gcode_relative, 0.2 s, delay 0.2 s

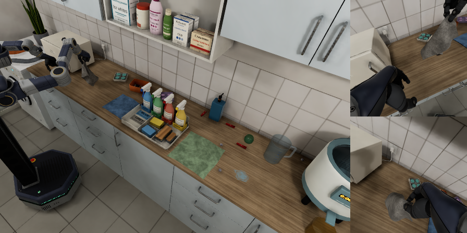R 569 138 268, -17 16 -97, 92 38 -10, 0, tips 17 45 123, 15 62 124, 7 45 63, -10 43 56, -22 41 51. L 366 291 176, -1 -38 -93, -90 -39 17, 25, tips 15 -19 124, 15 -75 126, 6 -44 74, -10 -40 66, -21 -39 60. Base. Camera 334 -1471 1197, 41 58 -70, 85 -52 7

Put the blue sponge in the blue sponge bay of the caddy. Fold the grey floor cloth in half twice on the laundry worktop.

T2 G91 G1 X-0.1 Y-0.5 Z0.2 A0.0 B0.0 C0.0 S24.7
